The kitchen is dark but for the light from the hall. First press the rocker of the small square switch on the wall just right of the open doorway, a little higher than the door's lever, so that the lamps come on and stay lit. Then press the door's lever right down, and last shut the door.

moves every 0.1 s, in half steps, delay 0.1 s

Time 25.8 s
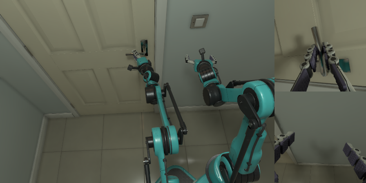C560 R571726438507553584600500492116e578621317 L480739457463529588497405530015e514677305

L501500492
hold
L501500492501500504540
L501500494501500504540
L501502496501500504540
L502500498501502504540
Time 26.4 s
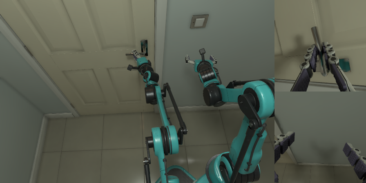C560 R571726437507553585600500492116e578621317 L480739457463529588498405531017e514677305

L502496498500502502540
R500496498 L507490481500500500523
L516482453500500500540
L527474420500500500536
L534470392
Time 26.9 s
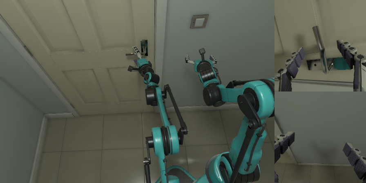C560 R571726437507553584600500492116e578621317 L480739455463529588499405531083e515674304

L534470376
L529474375
L523480388
L518486411
L510490442
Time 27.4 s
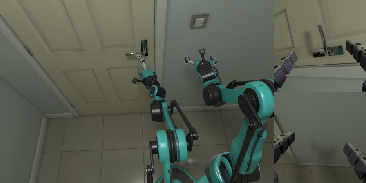C560 R571726437507553585600500492116e578621317 L487734430463529588500405531116e517654294

hold
hold
hold
hold
hold
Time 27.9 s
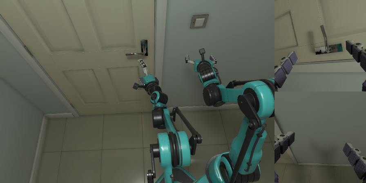C560 R571726437507553584600500492116e578621317 L489733424463529588499405531116e518650291

hold
hold
L499496496
hold
hold
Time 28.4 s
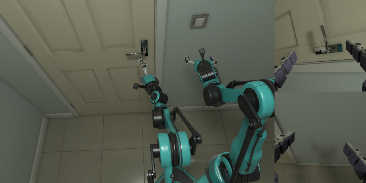C560 R571726437507553585600500492116e578621317 L489733423463529588499405531116e518650291

hold
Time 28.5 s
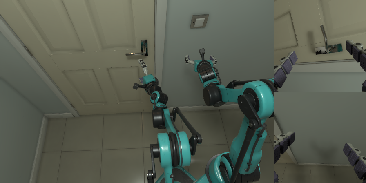C560 R571726437507553585600500492116e578621317 L489733423463529588499405531116e518650291

hold
hold
hold
hold
hold
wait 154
done
